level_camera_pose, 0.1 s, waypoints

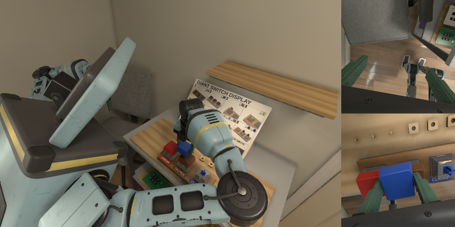R 89 532 463, 0 100 0, 77 0 -64, 55. L -362 537 772, 0 100 0, 74 0 -67, 110. Base. Camera 658, 3 60 80, 100 -5 0
R522633366500600500577500436055 L410634443500600500574500433110 B500500500

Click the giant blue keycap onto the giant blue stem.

R532633354501600500576499434044
